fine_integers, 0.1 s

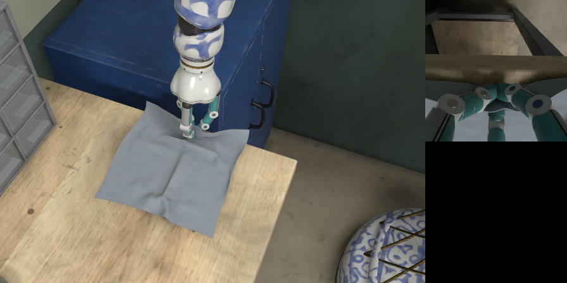R 708 251 23, 0 18 -98, -87 48 9, 1, tips 0 -6 148, 6 3 149, -10 6 148. Camera 452 781 760, 23 -56 -80, -93 -38 0
70827,25096,2268,-15457,26244,2338,51,0,-620,14824,577,333,14877,-1007,635,14815

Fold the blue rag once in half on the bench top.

70825,25107,2272,-15460,26243,2338,0,0,291,14466,-404,-230,14336,-103,83,14372
